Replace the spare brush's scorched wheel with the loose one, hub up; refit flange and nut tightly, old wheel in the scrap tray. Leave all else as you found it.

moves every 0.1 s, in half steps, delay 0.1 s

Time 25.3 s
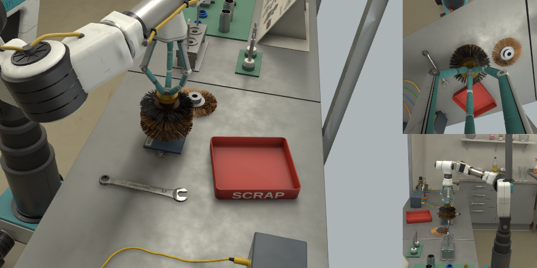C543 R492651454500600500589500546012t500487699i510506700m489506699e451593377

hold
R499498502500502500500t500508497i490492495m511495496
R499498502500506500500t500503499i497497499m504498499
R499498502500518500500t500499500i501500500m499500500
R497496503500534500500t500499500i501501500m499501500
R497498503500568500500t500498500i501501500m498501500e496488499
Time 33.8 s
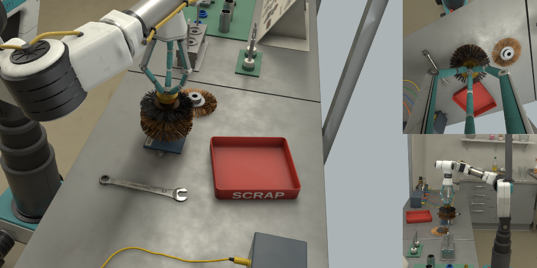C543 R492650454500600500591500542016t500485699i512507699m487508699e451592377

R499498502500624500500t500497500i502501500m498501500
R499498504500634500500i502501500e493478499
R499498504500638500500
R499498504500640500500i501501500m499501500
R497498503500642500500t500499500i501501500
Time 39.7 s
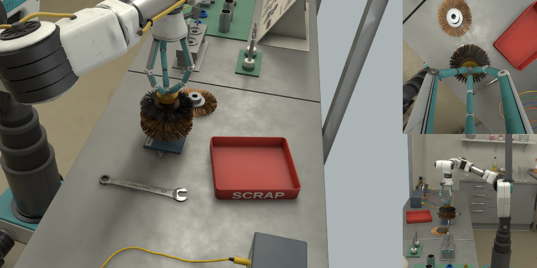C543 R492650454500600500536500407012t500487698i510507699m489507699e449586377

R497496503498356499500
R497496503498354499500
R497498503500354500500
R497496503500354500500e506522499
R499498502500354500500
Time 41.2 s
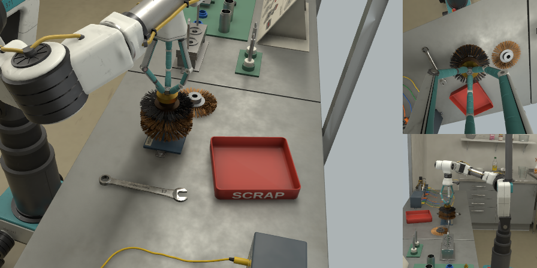C543 R492650454500600500586500551014t500486699i511507699m489507699e451594377

R497498503500570500500t500499500i501501500m498501500
R499498502500604500500t500498500i502501500m498501500e493482496
R499498502500628500500i502501500m498501500
R499498502500640500500
R497498503500644500500
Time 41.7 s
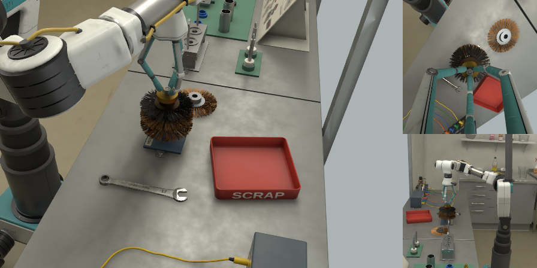C543 R492650454500600500600500494020t500484699i514509699m486509699e450591377

R497498503500646500500i502501500m499501500
R499498504500646500500t500499500e491476498
R499498504500646500500t500498500m499500500
R500498503500646500500i501500500
R499498502500646500500t500499501
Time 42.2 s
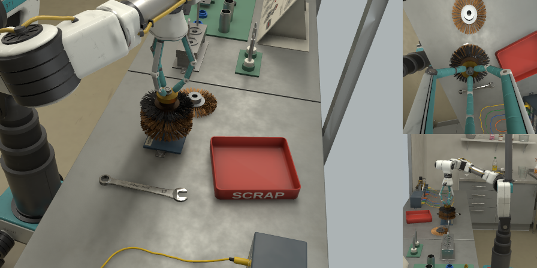C543 R492650454500600500548500412024t500482699i516510699m484509700e449586377

R499498502501646498500e487474497
R499498502501646498500
R497496503500646500500
R497498503500646500500
R499498504500646500500e489470504
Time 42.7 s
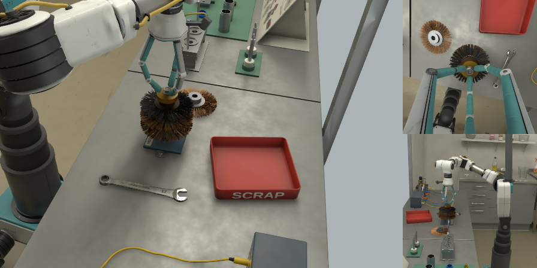C543 R492650454500600500451500413024t500481700i516509700m484509700e447581377

R499498504500646500500
R497498503500646500500
R497498503500646500500e486468504
R499498502500644500500
R499498502500638500500
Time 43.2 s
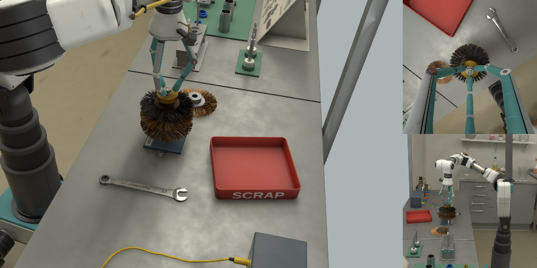C543 R492650454500600500400500505024t500481700i516509700m484509700e444573379

R499498502500600500500
R499498502500558500500
hold
hold
hold
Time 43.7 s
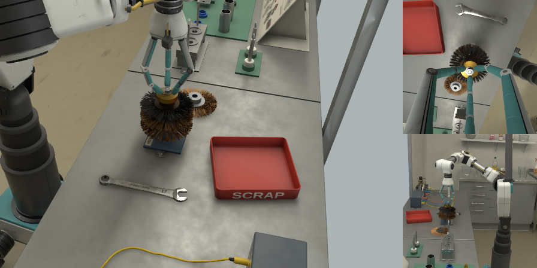C543 R492650454500600500412500548024t500481700i516509700m484509700e443571380

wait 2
Rt500506500i496497500m504497500
hold
Rt500506500i496498500m504497500
Rt500501500i495498500m505498500
Ri495498500m501500500
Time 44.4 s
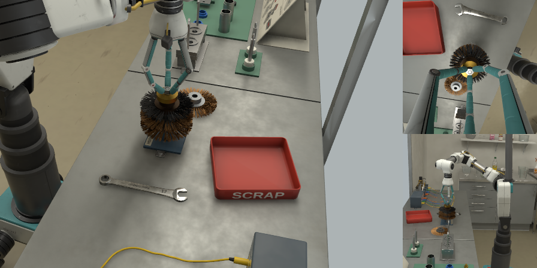C543 R492650454500600500412500548015t500486700i512507700m488507700e443570380

Rt500506498i496498498m505498498
Rt500511497i492495496m510494496
Rt500511497i491494496m511494496
R499498504500478500500t500509497
R497498503500438500500i490494496e502512494
R497498503500400500500t500509497m511494496
R497498503498378499500t500510496i489493495m511493495
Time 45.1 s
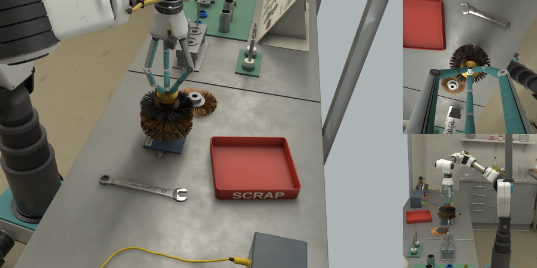C543 R492650454500600500403500524013t500488700i511507699m489506700e444572379

R497498503498370499500m512493495
R497498503498368499500t500512496i488492495m513493495
R497496503500366500500
R499498504500366500500i488491495m514492494e509530492
R497498503500366500500
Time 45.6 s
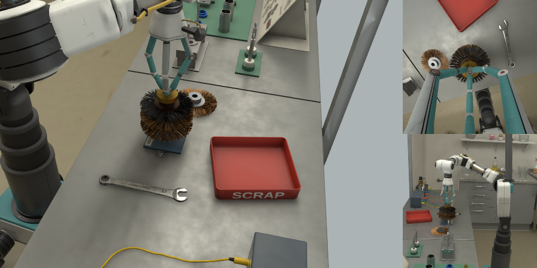C543 R492650454500600500422500438012t500488699i511507699m489506699e446579378

R497498503498366499500
R497498503498364499500
R497498503498364499500
R497498503500364500500e507528495
R500498503499366502500
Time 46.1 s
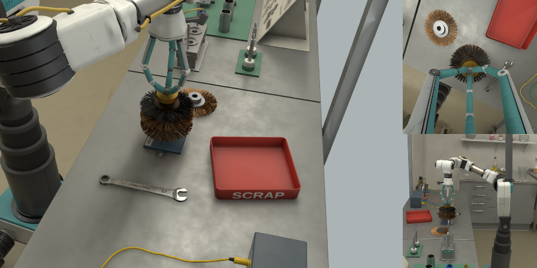C543 R492650454500600500495500400012t500488699i511506699m489506699e447583377

R500498503499366502500
R500498503500366500500
R497498503500366500500e502520494
R499496502500366500500
R499498502498388499500
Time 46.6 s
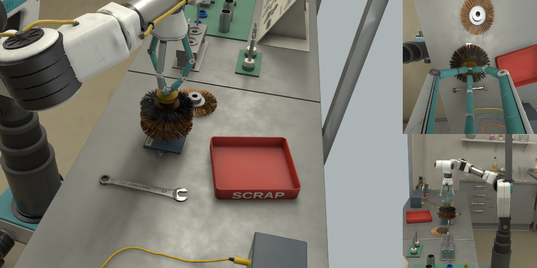C543 R492650454500600500583500444012t500488699i511507699m489506699e449588377

R499498502500426500500
hold
hold
R499498504
hold
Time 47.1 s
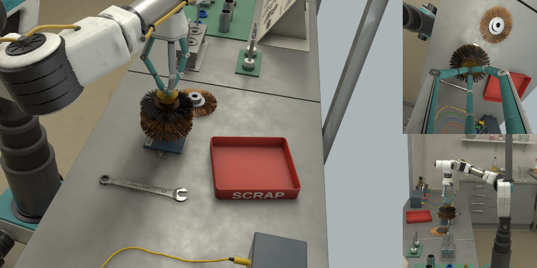C543 R492650454500600500596500473012t500488699i511506699m489507699e450590377

hold
R497492503
R497488503
hold
hold
hold
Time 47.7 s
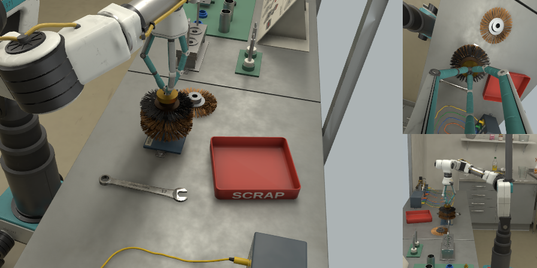C543 R492649454500600500596500473012t500488699i511506699m489507699e450589377

hold
R499482502i486492494m513490494
R496468502
R479462493
R459468484
R434478469
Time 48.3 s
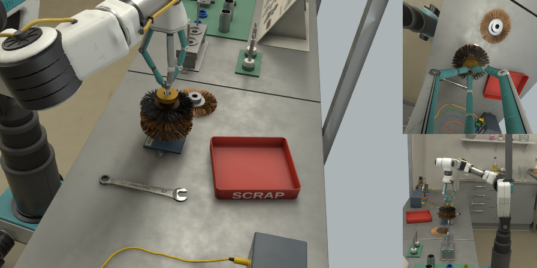C543 R491645453500600500596500473012t500488699i511506699m489506699e449588377

R415488459
R398504450
R390522448
R394552452e430530427
R408580458
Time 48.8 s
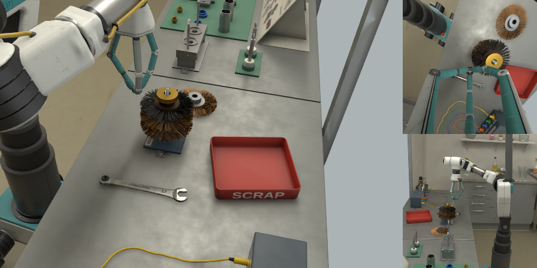C543 R473645444500600501596500473012t500488699i511506699m489506699e439588365

R427606466499500502500
R445620476
R459624484
R468618489e476562473
R474606491e480554481
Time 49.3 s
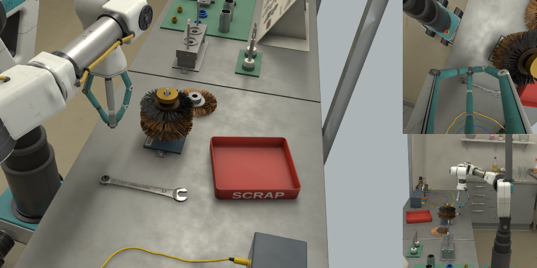C543 R459670437500600500596500473012t500488699i511506699m489506699e429601354

R477594494e480548481
R481580495
R487568497
R493554499
R496540502i487491494m514491494
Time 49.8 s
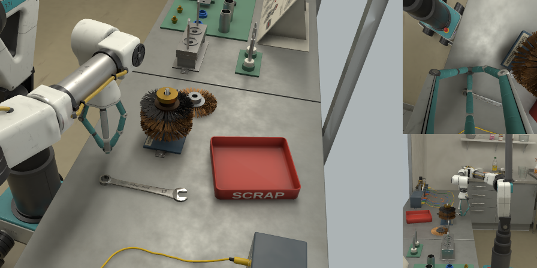C543 R456685436500600500596500473012t500488699i511506699m489506699e428608352

R496524502
hold
hold
R500500503
hold
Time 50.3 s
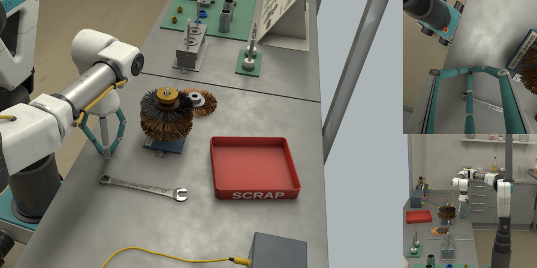C543 R456689436500600500596500473012t500488699i511506699m489506699e427612352

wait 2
Rt500509497i490493496m510493496
Rt500503499i497498499m504498499
R499498502t500499500i501500500m499500500
Rt500499500i501501500m499500500
Rt500498500i501501500m498501500
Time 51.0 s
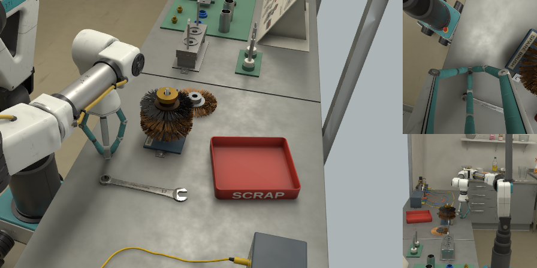C543 R456689436500600500596500473015t500486700i512507699m488507699e427612352

Rt500498500i502501500m498501500
Rt500494500i505502500m495503500
Rt500489500i509505500m491505500
Rt500486500i513508500m488507500
Rt500484500i515509500m486509500
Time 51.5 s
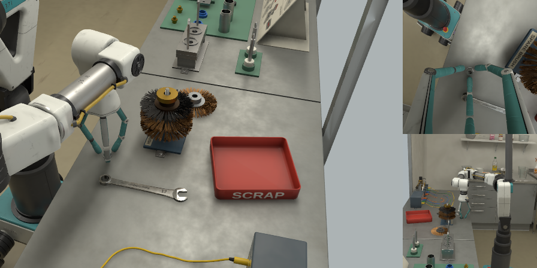C543 R456689436500600500596500473034t500476700i520511699m480511700e427612352

Rt500488500m489507500
hold
Rm498501500
hold
R499494504
R499480504
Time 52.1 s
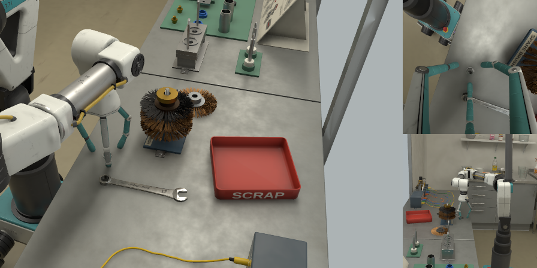C543 R456689436500600500596500473064t500462700i533519699m467519700e427612352

R500460503
R500436503500494500500
R502414504500488500500
R505396507500480500500e496446505
R509382508500476500500e496440505
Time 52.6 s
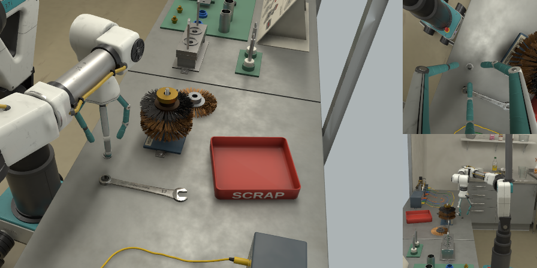C543 R456679436500600500597500476064t500462700i533519699m467519700e427608352

R512372510500472500500e500436510
R518368512500470500500
R530374520500470500500
R548384529499470502500
R572406541499470502500
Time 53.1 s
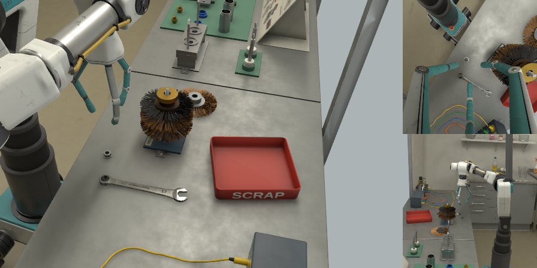C543 R460654438500600501600500496064t500462700i533519699m467519700e429595355

R590430551500472500500
R605458558498480499500
R611478560e568482571
R613494561e564486573
R605508558
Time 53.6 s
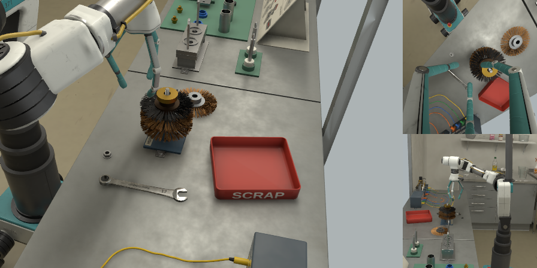C543 R480643448499600500599501511064t500462700i533519699m467519700e442589368

R575532541
R541554523
R516560508501500498500
R505552504
R499534502
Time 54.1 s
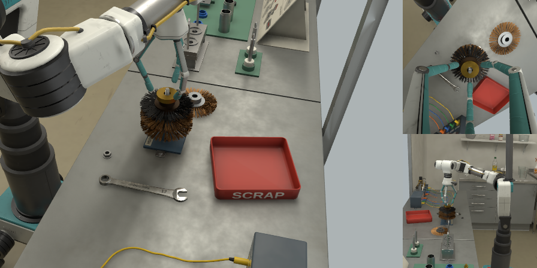C543 R492651454499600500599501511064t500462700i533519699m467519700e450591377

hold
hold
hold
hold
Rt500503500i498499500m502499500
R499498504t500505500i496498500m504497500
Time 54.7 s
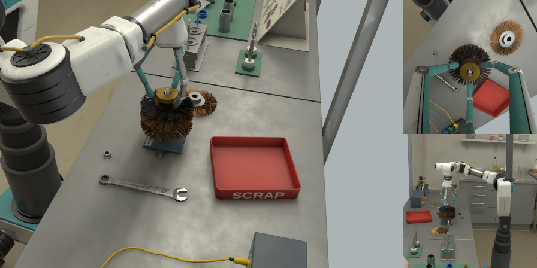C543 R492654454500600500599500511063t500462700i533519699m467519700e450594376

Rt500505500i496498500m504497500
Rt500505500i496498500m504497500
Rt500505500i496498500m505498500
Rt500506500i496498500m505498500
Rt500506500i496497500m501500500
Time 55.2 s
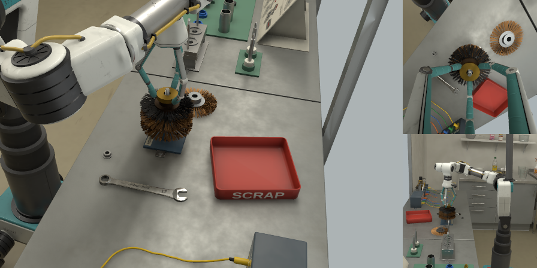C543 R492654454500600500599500511049t500470700i527516699m473516700e450594376

Rt500500499i496497500
Rt500505498i494496498m507495498
Rt500511497i488493496m515491496
R497496503t500516496i483490495m520488494
R497480503
R496460505i484490495
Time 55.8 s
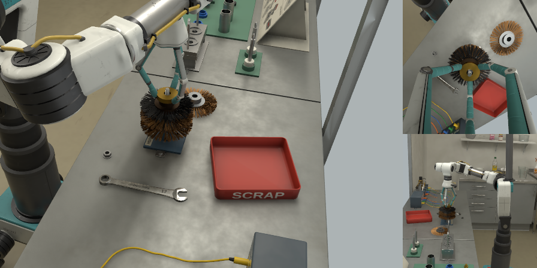C543 R492654454500600500599500511044t500472699i524515699m475515699e451593377

R492440509m518488495
R485430521
R467442550
R447462581
R431482606
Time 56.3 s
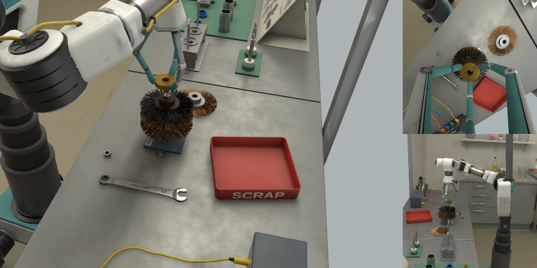C543 R489644458500600500599500511044t500472699i524515699m475515700e452588381

R422492620e535476568
R418502625e537480575
R418512622e536484579
R428542607e536504573
R442574587e533524561
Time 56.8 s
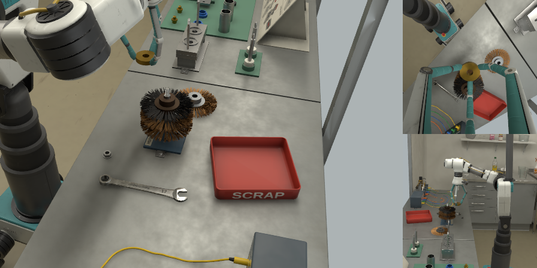C543 R475643479500600500599500511044t500472699i524515699m475515700e458584393

R463606555e527548533
R483624524
R496628502
R504624493
R505612491i484489495m517487494
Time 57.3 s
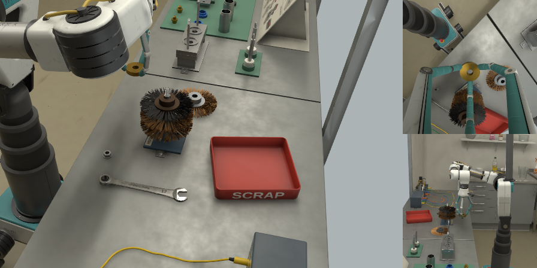C543 R469666489500600500599500511044t500472699i524515699m475515700e464595401

R505600491
R505584491
R502570494
R501554498
R500540500
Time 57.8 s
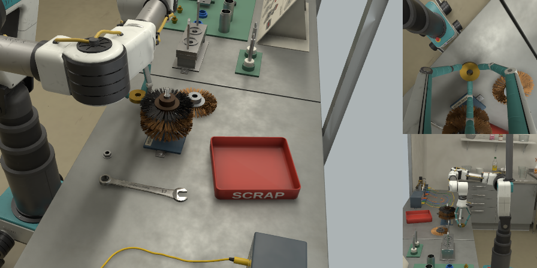C543 R470684487500600500599500511044t500472699i524515699m475515699e465604399

R499524502
hold
hold
hold
R500498503
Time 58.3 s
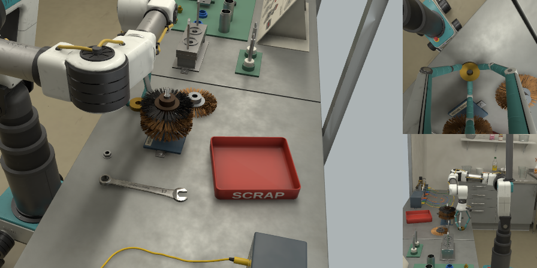C543 R470689487500600500599500511044t500472699i524514699m475515699e465607399

hold
Rt500507499i492494498m509494498
Rt500501500i500500501m500500501
Rt500499500i501501500m499500500
Rt500499500i501501500m499501500
Rt500498499i501501499m499501499
Rt500498500i502501500m498501500
Rt500495500i505502500m496502500
hold
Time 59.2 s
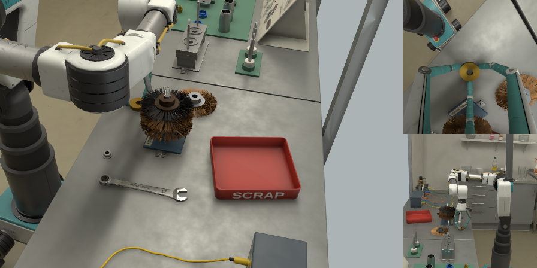C543 R470689487500600500599500511052t500468699i527516699m472517700e465607399

Rt500497500
hold
R499488502
R499468502
R496440505
R492414509
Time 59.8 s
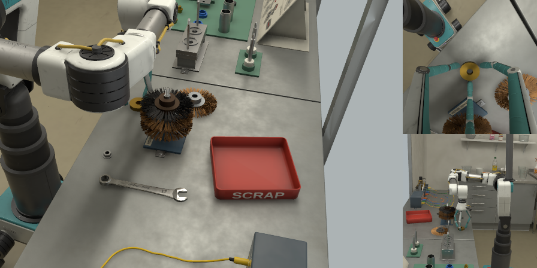C543 R470688487500600500599500511059t500464699i531518699m469518700e465606399

R490390515e495436506
R488372518
R489362517
R493356512
R506362492
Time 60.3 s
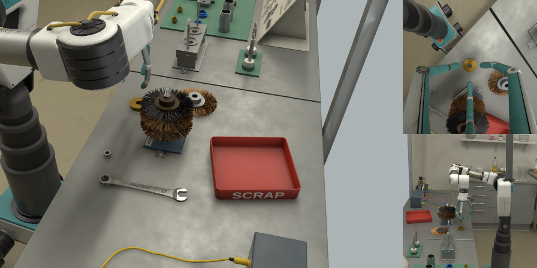C543 R468667489500600500599500511059t500464699i531518699m469518700e464594401

R526378462
R546408429
R563444401e461492421
R573472386e459504415
R578488380
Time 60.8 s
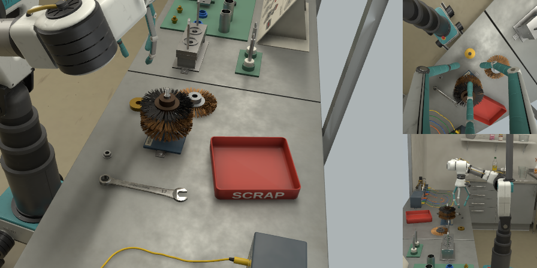C543 R474645481500600501599500511059t500464699i531518699m469518700e459585394

R578500383
R574512388
R558532410
R537558445
R516570477
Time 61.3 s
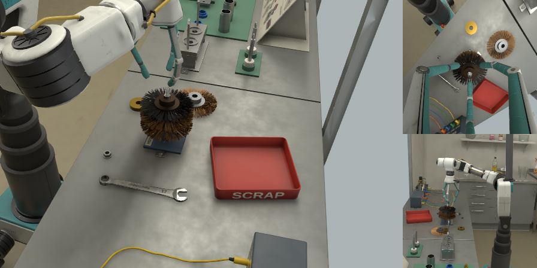C543 R490646456499600501599501511059t500464699i531518699m469518700e451591377

R504570495
R499552502
hold
hold
hold
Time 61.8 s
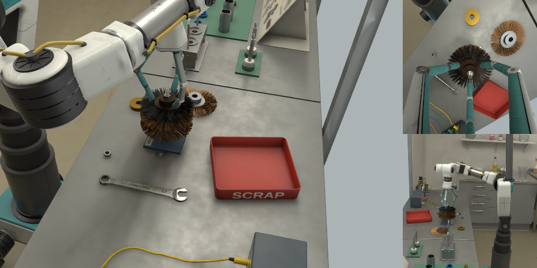C543 R492657454500600500599500511059t500464699i531518699m469518700e451596376

R500500503
hold
Rt500502500i498499500m502498500
Rt500504500i496498500m504497500
Rt500504500i496498500m505497500
